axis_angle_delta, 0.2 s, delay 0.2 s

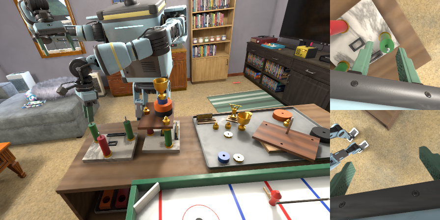R 361 -266 1200, 13 22 -97, 88 -47 1, 110. L 558 -58 958, 17 -12 -98, -57 -82 0, 40. Base. Camera 1020 423 1301, -82 -25 -52, -23 97 -10

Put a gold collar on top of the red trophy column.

right position: 0.0 0.0 -0.1
left position: 2.5 7.2 5.6; rotation: -0.01 0.02 1.00 8.4; gripper: 4.1
